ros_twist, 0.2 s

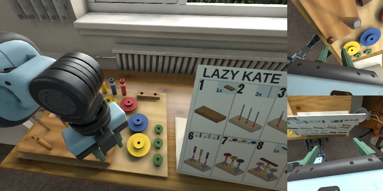R 320 -417 343, 0 0 -100, 0 -100 0, 110. L 362 75 88, -7 -7 -100, 62 -78 1, 40. Base. Head -3 46. Camera 241 -3 408, 69 -3 -72, -5 -100 0

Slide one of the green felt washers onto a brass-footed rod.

right_twist: {linear: {x: 0.000, y: 0.000, z: 0.000}, angular: {x: 0.00, y: 0.00, z: 0.00}}
right_gripper: {position: 0.110}
left_twist: {linear: {x: -0.017, y: -0.213, z: 0.007}, angular: {x: -0.32, y: 0.44, z: -0.24}}
left_gripper: {position: 0.040}
cmd_vel: {linear: {x: 0.000, y: 0.000}, angular: {z: 0.00}}
head: {pan: 0.00, tilt: 0.00}
